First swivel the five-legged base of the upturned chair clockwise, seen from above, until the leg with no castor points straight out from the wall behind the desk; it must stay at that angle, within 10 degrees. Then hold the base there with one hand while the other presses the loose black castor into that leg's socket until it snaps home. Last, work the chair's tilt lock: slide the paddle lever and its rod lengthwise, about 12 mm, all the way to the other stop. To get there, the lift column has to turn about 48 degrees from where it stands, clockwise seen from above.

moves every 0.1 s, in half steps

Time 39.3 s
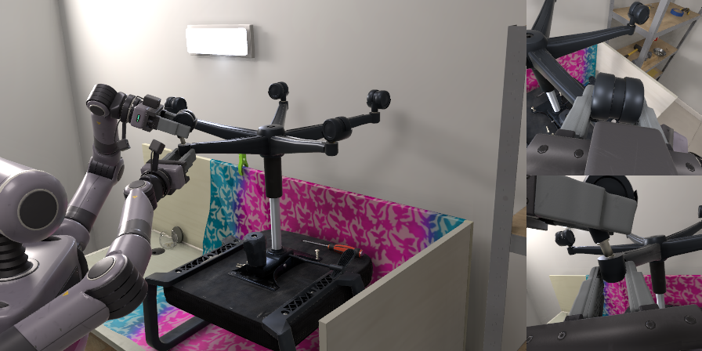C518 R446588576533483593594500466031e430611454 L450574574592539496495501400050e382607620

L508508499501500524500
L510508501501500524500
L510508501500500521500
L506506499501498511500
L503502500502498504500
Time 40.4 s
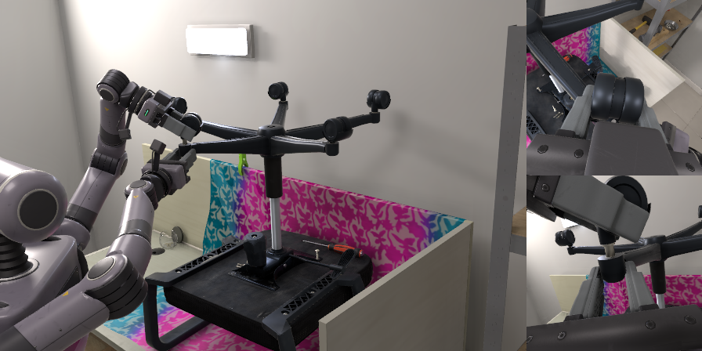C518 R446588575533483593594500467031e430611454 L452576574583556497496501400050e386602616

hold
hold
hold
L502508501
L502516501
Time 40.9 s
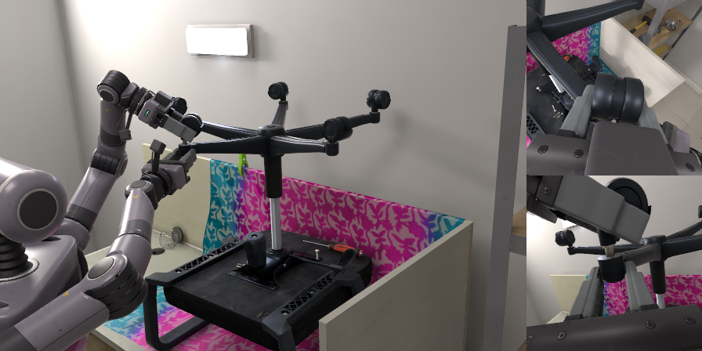C518 R446588575533483593594500466031e430611454 L452577574583556497496501400050e386602616

L502520501
L502518501
L502514501
L503516503
L503520503
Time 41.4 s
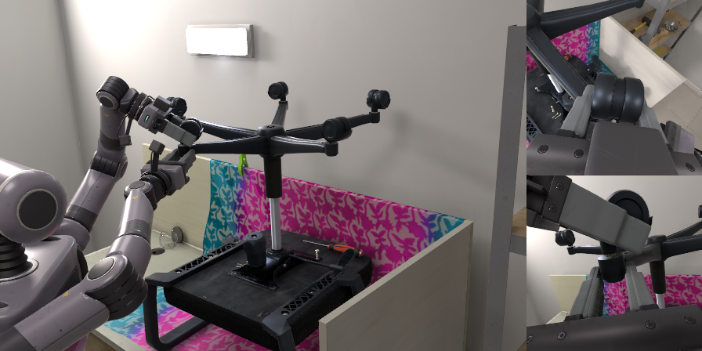C518 R445588575533483593594500466031e430611454 L452579574584554497496501400051e385604618

L503522503
L505522504
hold
L507514504501500506500
L506508505
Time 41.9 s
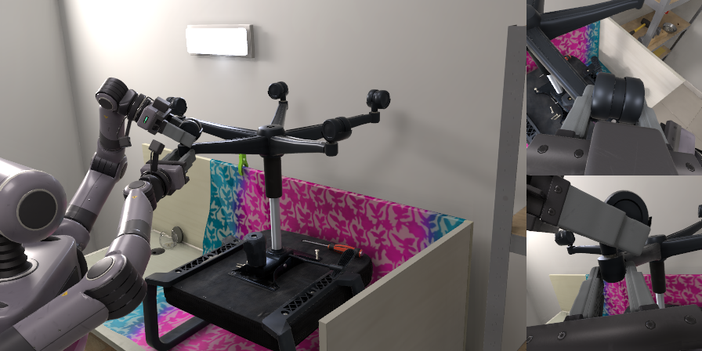C518 R446588575533483593594500466031e430611454 L452579574584554497496500400050e385605618

L506504505
L505500504
L503498503
hold
L502498501
hold
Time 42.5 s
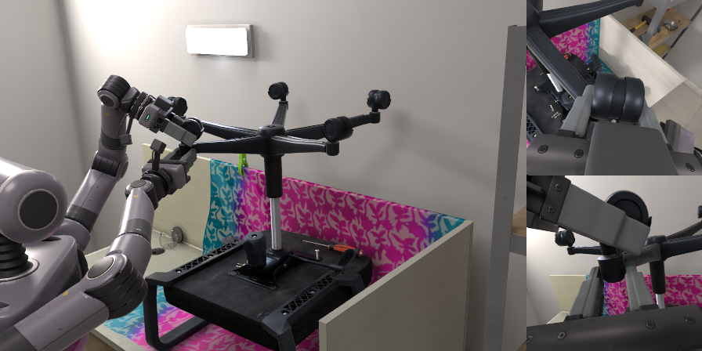C518 R446588576533483593594500466031e430610454 L452579574583556497496500400050e386604617

hold
R497502500500500500526 L502500501502500501530
L502502501
hold
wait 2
R501500496 L497500500
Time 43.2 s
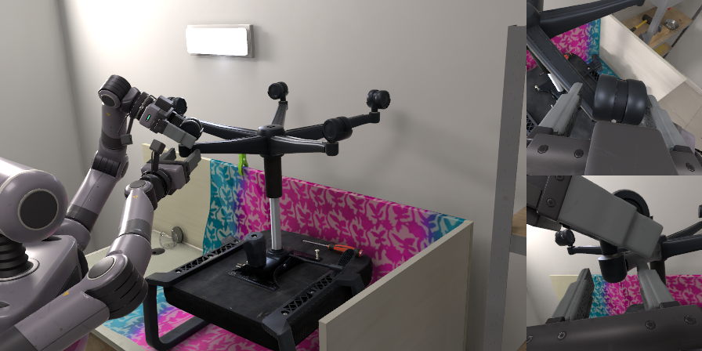C518 R446588576533483593594500466057e430611454 L452579574583556497496500400080e386604617

R496504483 L484490500
R488508464 L466480500e483490499
R481510442e521512447 L448476500e476488501
R473512426 L438482503501500498495
R471514419 L443516502
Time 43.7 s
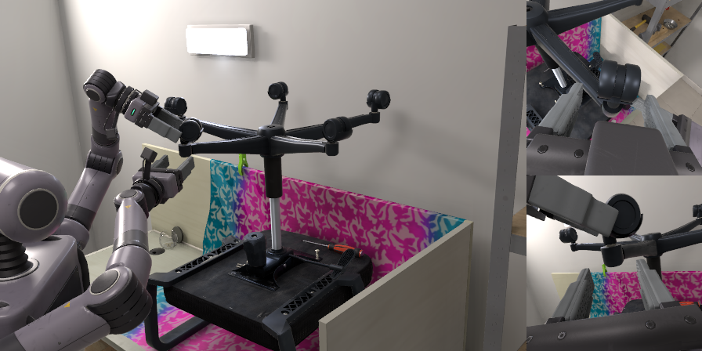C518 R442590564533483593594500466057e433613443 L442575575583555497496501400080e382602617

R471516419 L455556504503500500490
R473514420 L465586507503500500500
R473514423 L474600507503500500487
R477512437 L486604504498500496500
R484508453 L503602503491500495500
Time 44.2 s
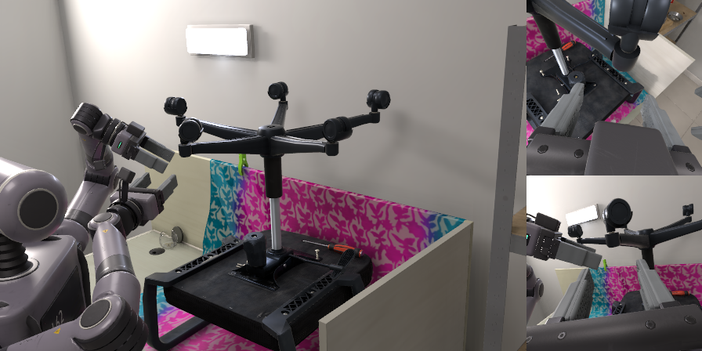C518 R435594544533483593594500466057e435614424 L434596576585553498496503400067e375618627

R491504477 L526598503482500493500
R498502493 L543592502476500491500
L558586502475498489500
L568578502476496491500
L581570503484494494500
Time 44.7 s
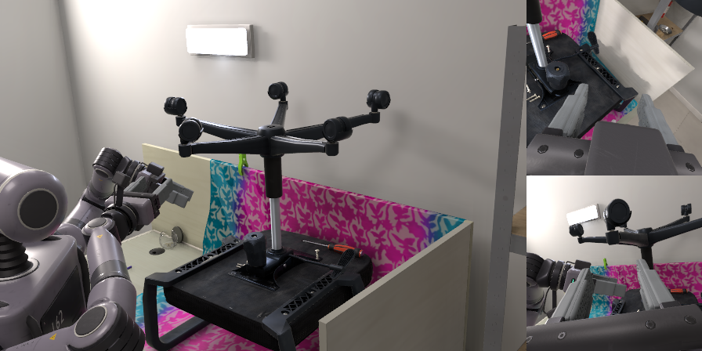C518 R433595541533483593594500466057e435614421 L446620576589545490497484401067e367638631

L590562502488490498500
L597556503492486501500
L600552502494484501500
L601550504496484502500e560460488
L601548504497484503500e565458484
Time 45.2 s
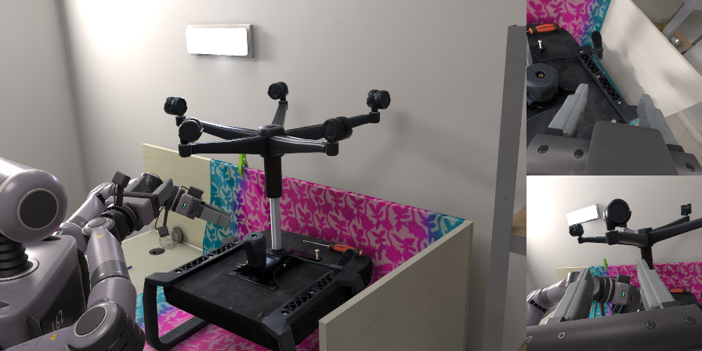C518 R434595541533483593594500466057e435614421 L471636577589545497509476403067e376634630

L602546509499484502500
L602550509497482503500
L603548513500480503500
L604544516500480503500
L601544522502480501500
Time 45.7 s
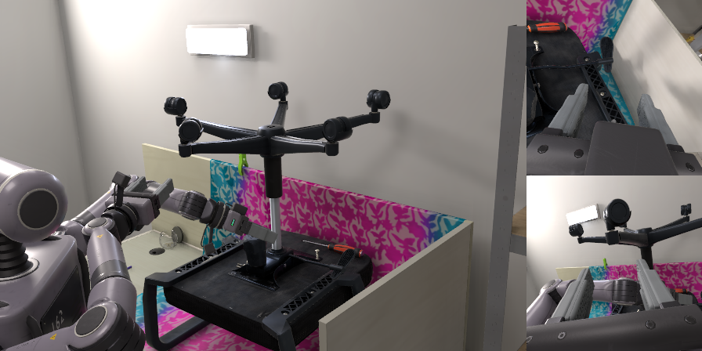C518 R434595541533483593594500466057e435614421 L497648579587548511525475407067e396627623

L602542525503478503500
L602542528505478504500e580494445
L601540529506478502500e578496438
L601538532504476501500
L596536531506476502500
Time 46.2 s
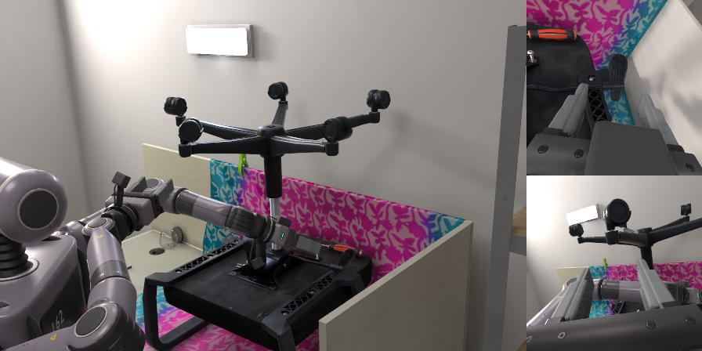C518 R434595541533483593594500466057e435614421 L524660587582550529544478413067e417627608

L580530525504482501500
L557522519504486501500
L531508510
hold
hold
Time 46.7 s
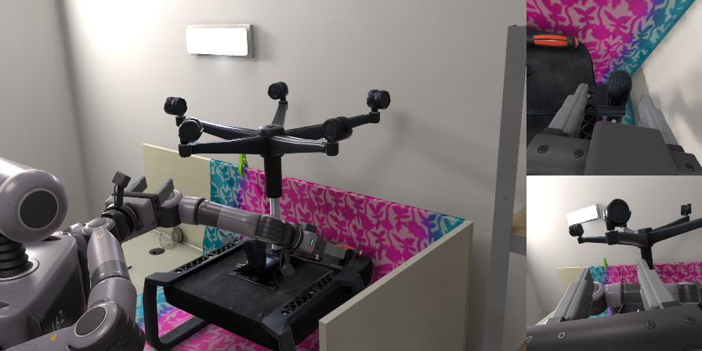C518 R434595541533483593594500466057e434614421 L536665591578550538553481417067e427631596

hold
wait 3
L500498500
hold
hold
hold
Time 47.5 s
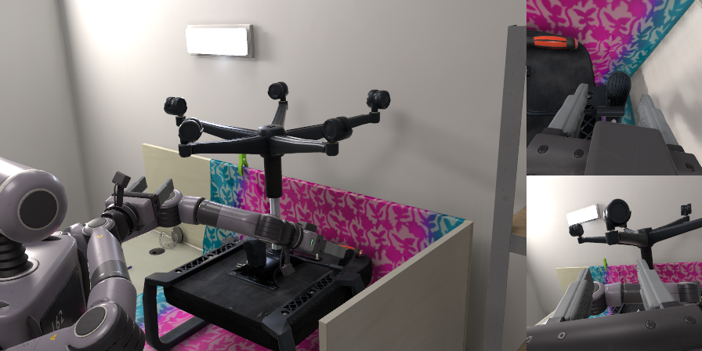C518 R434595541533483593594500466057e435614421 L536665591578550538553481417067e427631596

L513506503
L529512509
L542520515
L546524517
L540524518
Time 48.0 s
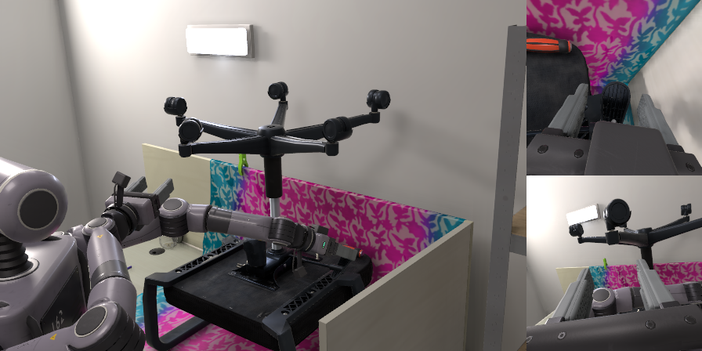C518 R434595541533483593594500466057e435614421 L545669594578550538553481417067e431635589

L534520515
L527516512
L519512508
L509506505
hold
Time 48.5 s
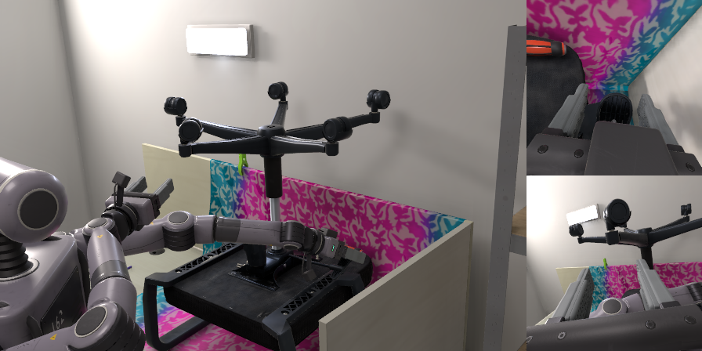C518 R434595541533483593594500466057e435614421 L550672596578550538553481417067e436640579

hold
L500500500500500500463
hold
hold
hold
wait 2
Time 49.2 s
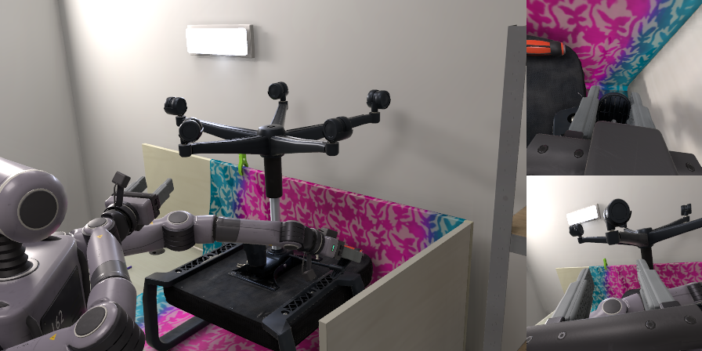C518 R434595541533483593594500466057e435614421 L550672596578550538552481417039e436640579

hold
L499500504
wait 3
L496500507
L492500509
L490502512
L486502514
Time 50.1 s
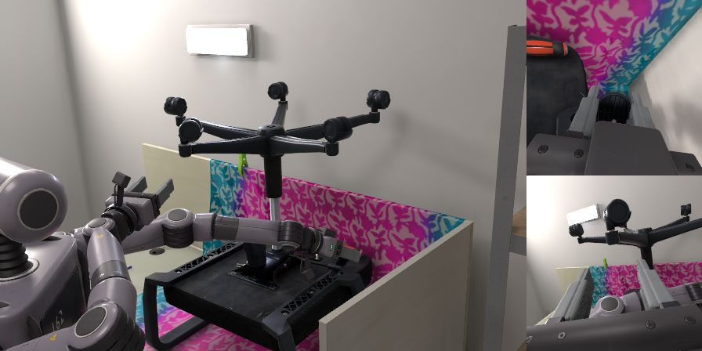C518 R434595541533483593594500466057e435614421 L549672597578550538552481417039e435639582

L486500514
L488502514
L491502511
L490502512
hold
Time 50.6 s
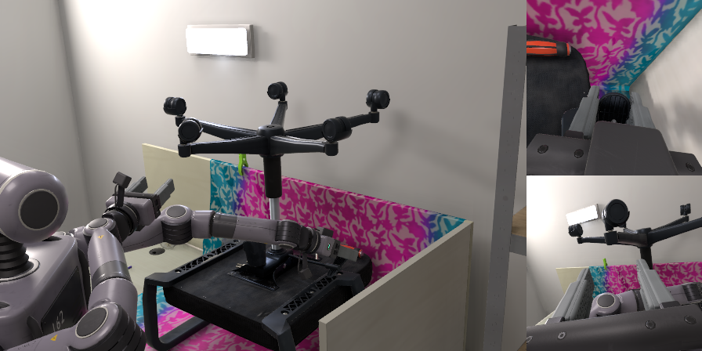C518 R434595541533483593594501466057e435614421 L548672598578549538552481417039e433638586

hold
L495502509502498501525
L499502504
hold
L499502504500500500500
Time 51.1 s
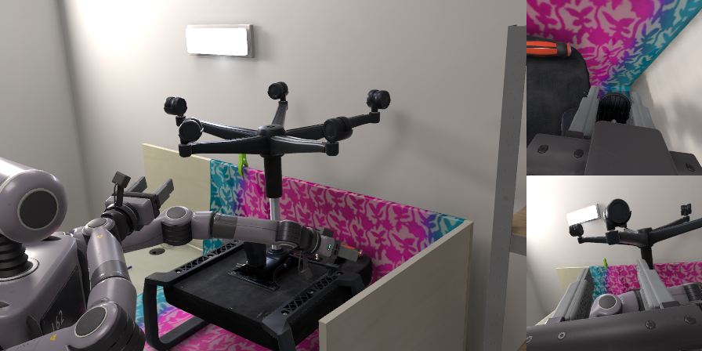C518 R434595541533483593594500466057e435614421 L548672598578549538553481417054e434639585

hold
L497498497
L489490491
L475482487
L457472480
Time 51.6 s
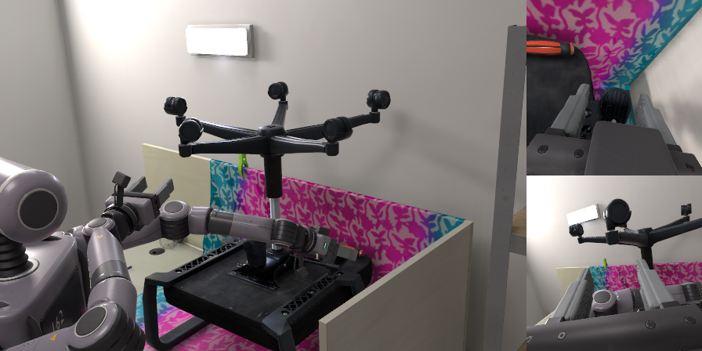C518 R434595541533483593594500466057e435614421 L544670596578549538552481417064e432636589

L444466474
L439460470
L442462470
L452470476
L467478483
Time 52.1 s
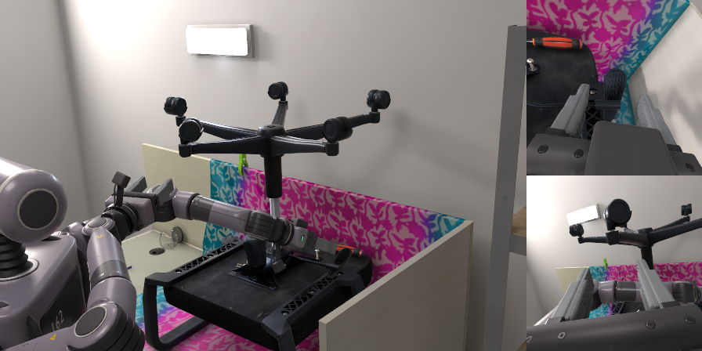C518 R434595541533483593594500466057e435614421 L530661590578549538552481417064e423628601

L482488490
hold
hold
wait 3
L501502498
hold
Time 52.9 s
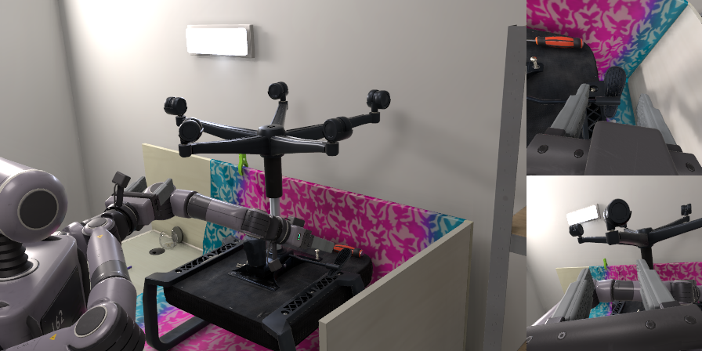C518 R434595541533483593594500466057e435614421 L529660589578549538553481417064e422627602

hold
hold
hold
hold
hold
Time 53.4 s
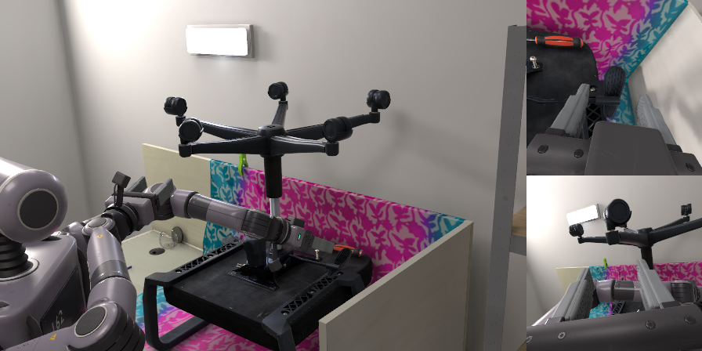C518 R434595541533483593594500466057e435614421 L529660589578549538553481417064e422627602

hold
hold
hold
hold
hold
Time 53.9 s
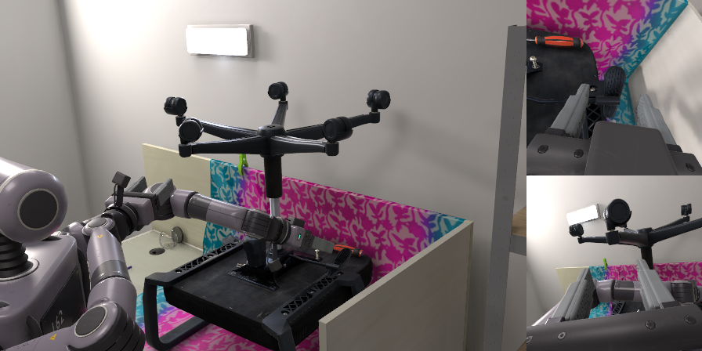C518 R434595541533483593594500466057e435614421 L529660589578549538553481417064e422627602

done
